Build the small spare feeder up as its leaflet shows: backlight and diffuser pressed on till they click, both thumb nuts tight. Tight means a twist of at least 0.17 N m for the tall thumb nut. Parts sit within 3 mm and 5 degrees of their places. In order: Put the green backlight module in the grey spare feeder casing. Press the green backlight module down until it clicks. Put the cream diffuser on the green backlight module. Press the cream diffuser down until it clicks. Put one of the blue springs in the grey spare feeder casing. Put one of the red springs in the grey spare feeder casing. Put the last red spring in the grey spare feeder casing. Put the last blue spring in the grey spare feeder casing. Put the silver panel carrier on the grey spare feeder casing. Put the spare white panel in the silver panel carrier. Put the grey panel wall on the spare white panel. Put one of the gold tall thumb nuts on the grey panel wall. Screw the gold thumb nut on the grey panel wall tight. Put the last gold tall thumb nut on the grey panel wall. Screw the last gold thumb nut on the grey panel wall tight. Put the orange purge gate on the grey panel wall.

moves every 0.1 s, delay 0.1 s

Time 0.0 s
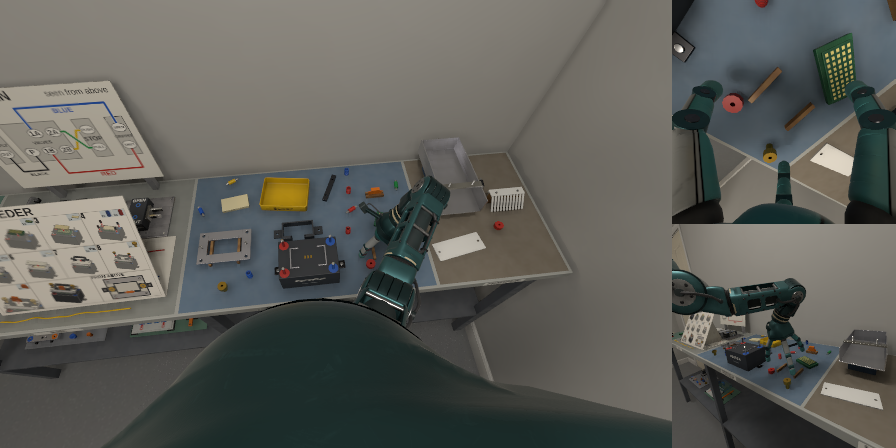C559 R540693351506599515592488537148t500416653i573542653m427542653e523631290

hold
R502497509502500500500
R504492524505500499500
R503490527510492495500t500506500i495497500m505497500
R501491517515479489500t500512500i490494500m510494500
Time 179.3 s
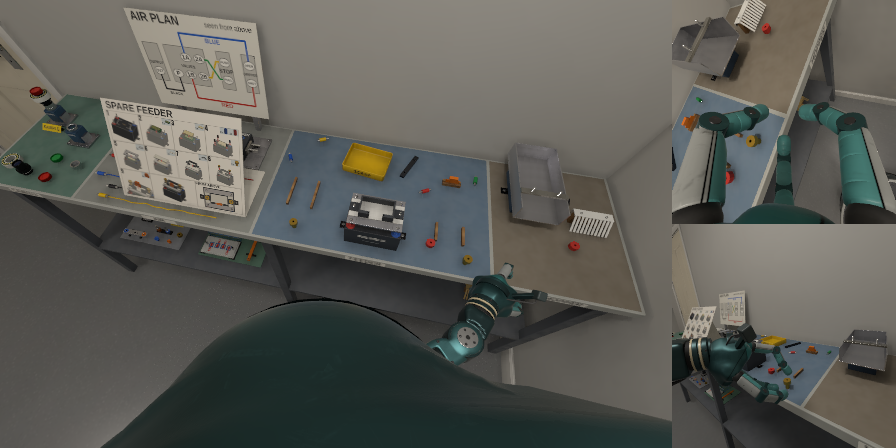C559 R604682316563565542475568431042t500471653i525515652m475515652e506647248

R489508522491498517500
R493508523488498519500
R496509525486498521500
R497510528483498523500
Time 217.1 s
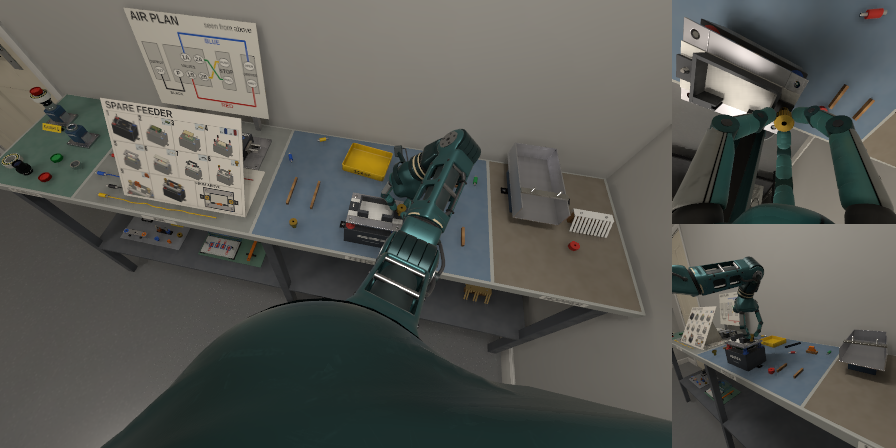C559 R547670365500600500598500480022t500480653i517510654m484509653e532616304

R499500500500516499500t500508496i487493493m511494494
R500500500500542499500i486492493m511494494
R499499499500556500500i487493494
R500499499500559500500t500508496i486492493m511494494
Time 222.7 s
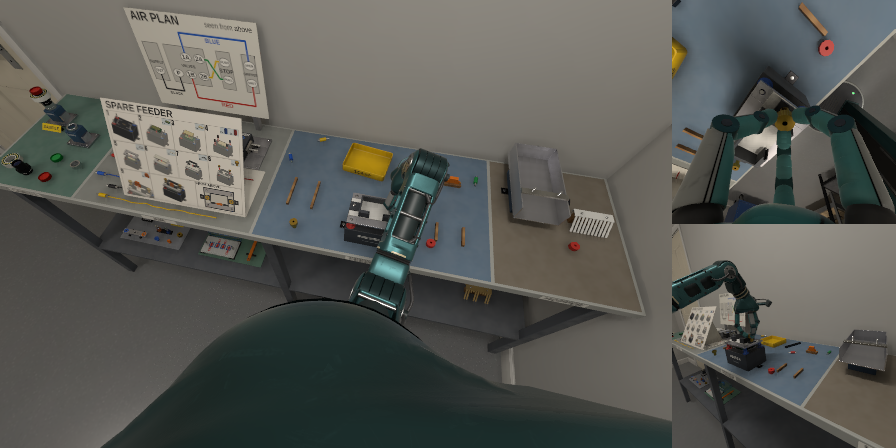C559 R547670365499600500489500401020t500482652i517510652m485508652e520632290

R500500498500458499500t500499499i501501499m499501499
R500500499500444500500t500499499i502501499m498501499
R500500500500442501500m498501500
R500500501500441501500i501500500
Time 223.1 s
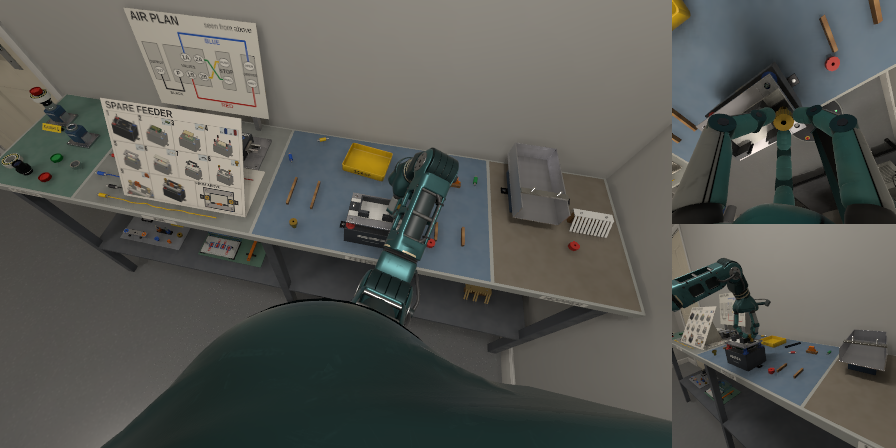C559 R546670365501600500533499406024t500479652i519511651m484509651e523630292

R500500501500442500500t500500501i499500501m500500501
R500499501500442500500t500502501i494497501m502499501
R500499500500445501500t500503501i497498501m503498501
R499499500500462501500t500504500i501500500m504498500
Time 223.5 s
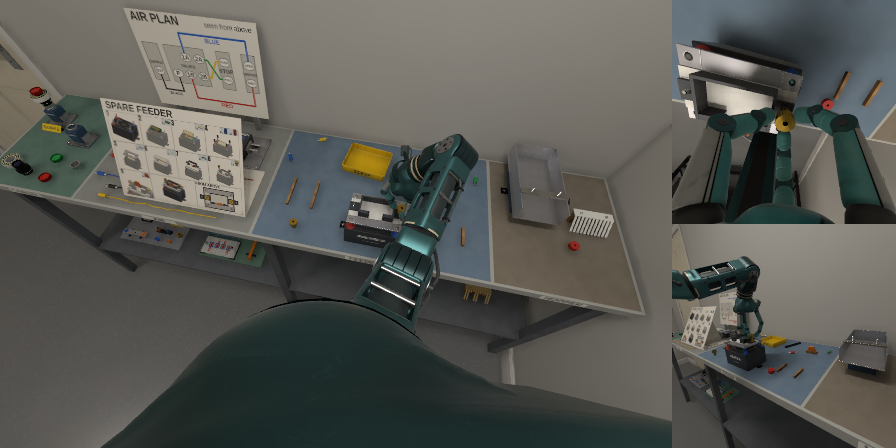C559 R546670365501600500592499461024t500479652i519511652m483510652e531620300

Rt500501500i497498499m502499499
R500500500499517500500t500503498i491495496m506497496
R500500500500543500500t500506497i487492494m510494494
R500499500500556500500i489494495
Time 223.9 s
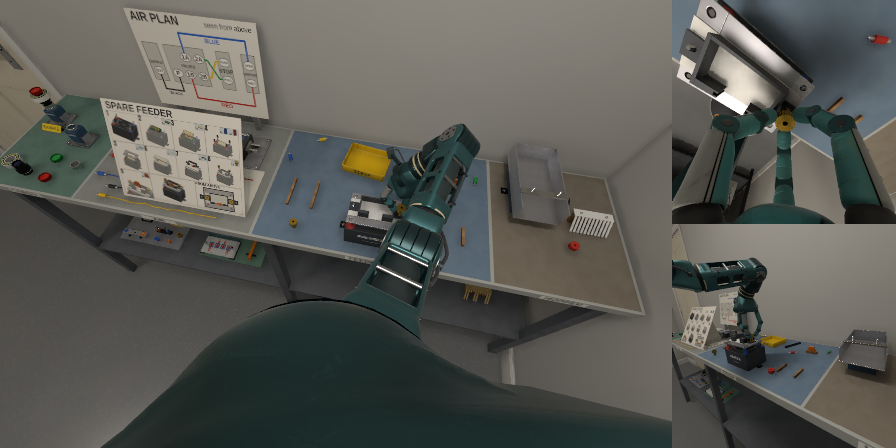C559 R546670365500600500599500485021t500481652i517510653m485509652e532615304

R500499499500558500500t500507497i488493495m511494495
R500499499500558500500t500508496i487493493m512494494
R499499499501558500500t500509495i486492492m513493493
R499499499501558499500
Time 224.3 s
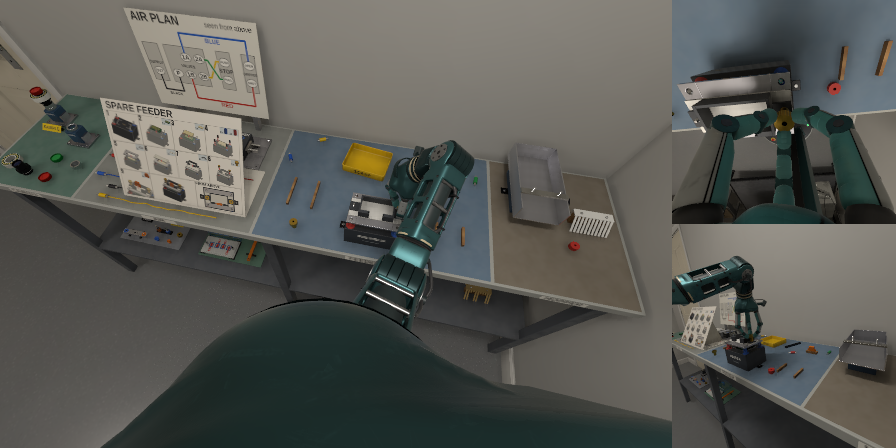C559 R546670365500600499557499418019t500482652i517510653m486508652e526627294

R499499499500555499500t500507497i489494495m510495495
R499499500500538499500t500502500i496498499m503498499
R500499500501519499500t500499500i501500500m499500500
R500500499500506499500t500499500i501501500m499501500
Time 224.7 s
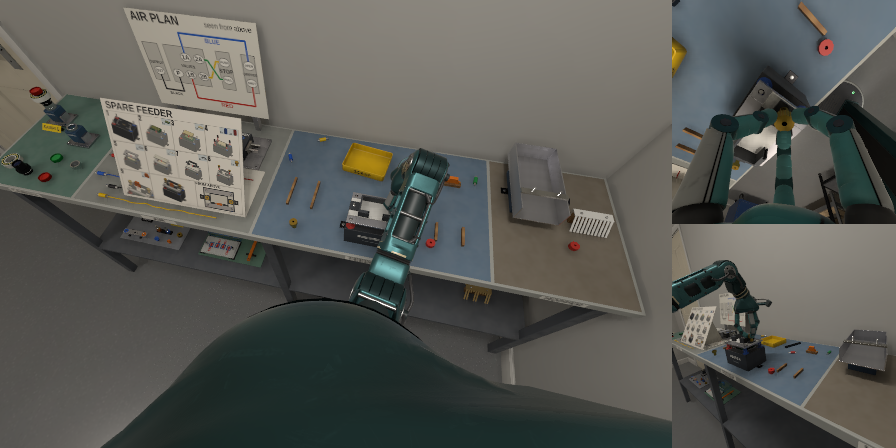C559 R546670365499600500488500401020t500481652i517510653m485509652e520632290

Rt500498500i501501500m499501500
R500499499500500500500t500498500i502501500m498501500
Rt500498500
R500500500
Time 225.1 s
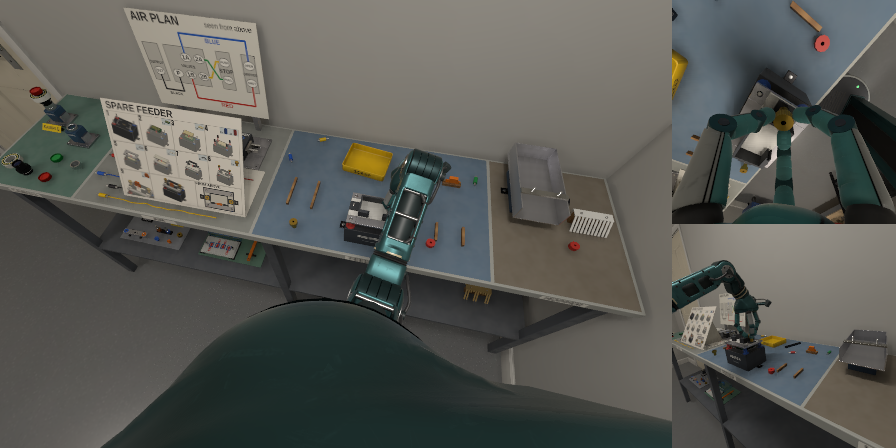C559 R546670365500600500483500401025t500478652i519511653m483510652e519633290

R500501500500496500500i501501500m497502500
R500500500499477500500
R500500500499456500500t500499500
R501500500500445500500
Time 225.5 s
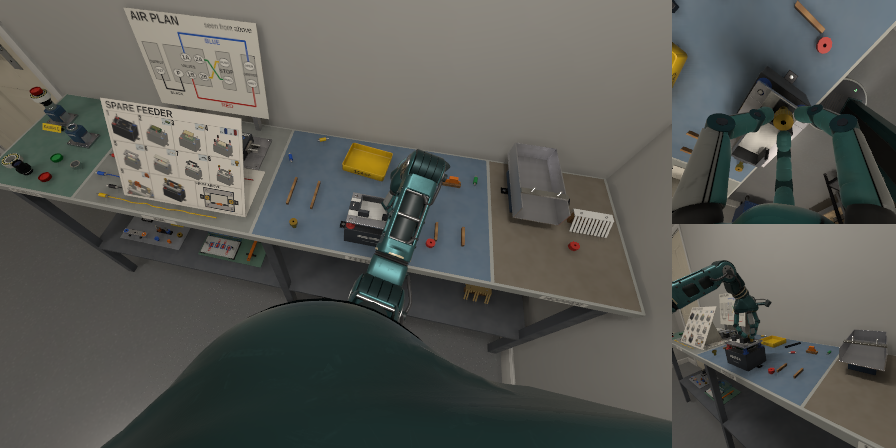C559 R546670365500600500495500400029t500477652i520512653m481511652e520632290

R501500500501442500500
R501500501500442501500
R500499501500442501500t500502500i497498499m502499500
R500499501500442500500t500504500i495497499m504498500
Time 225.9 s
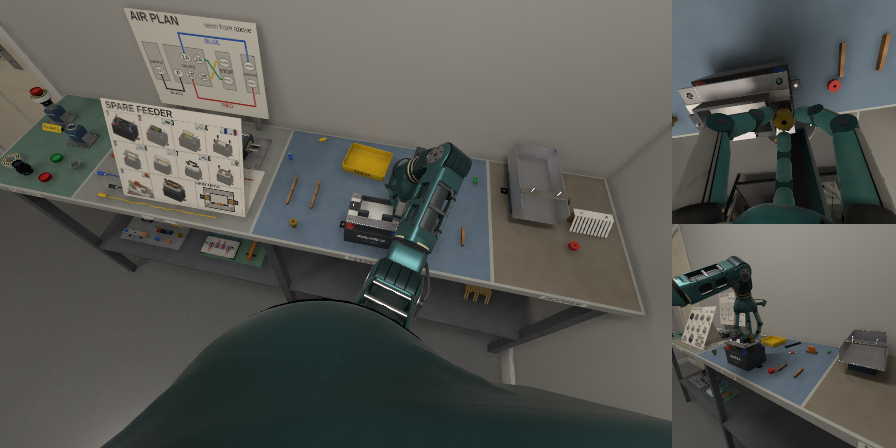C559 R546670365501600500569499427030t500476652i520512653m480512652e527626296

R500500500500445500500t500504500i495497500m504498500
R499499500500462501500t500504500i500500501m504497500
R499499500500485501500t500504500i501500500m504497500
R500500500500517500500t500505500
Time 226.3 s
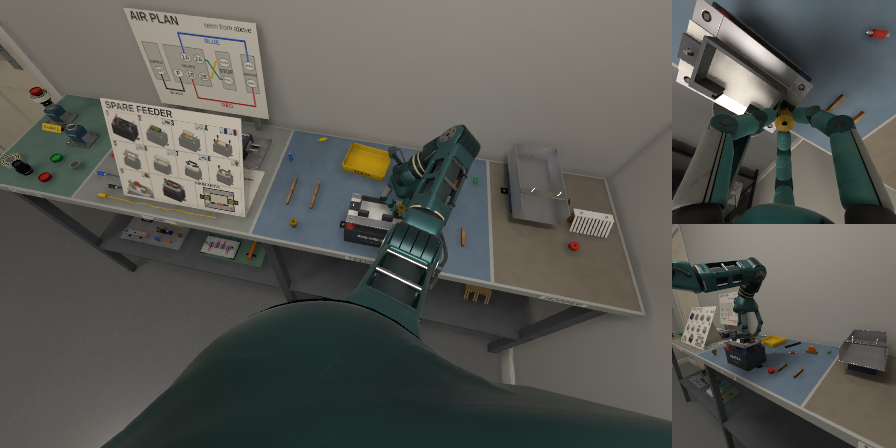C559 R546670365500600500600500491023t500481652i518510653m483510653e532614305

R500500500500543500500t500502499i493496497m505497498
R500501499500555500500t500505497i488493495m509495495
R500502499500558500500t500509495i483490492m513493492
R500502500500558500500t500510495m513493492
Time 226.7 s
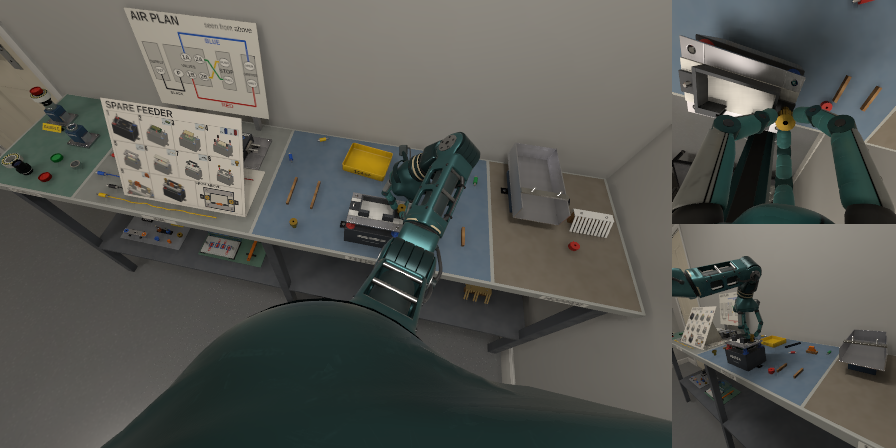C559 R547670365500600500585500448020t500482652i518510653m485509653e530622299

R500501500500559500500m512493493
R500501500500559500500m511494494
R500500500501555499500t500507497i488493495m508495496
R500499499501538499500t500503499i496498499m503498499
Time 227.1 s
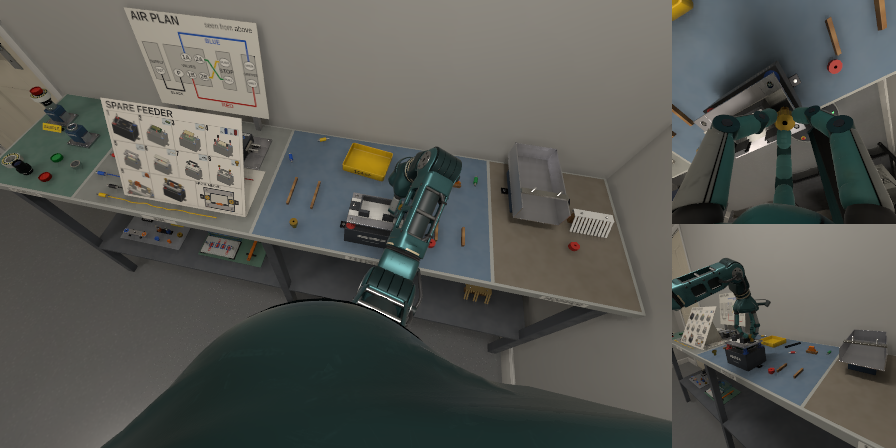C559 R546671365499600499519499402019t500482652i517510653m487508652e523631291

R500499499500515500500t500500499i501500500m499500500
R500499499499484500500t500499500i502501500
R501499499499458500500t500499499i502501499m498501499
R501500500500445500500t500499500i502501500m498501500
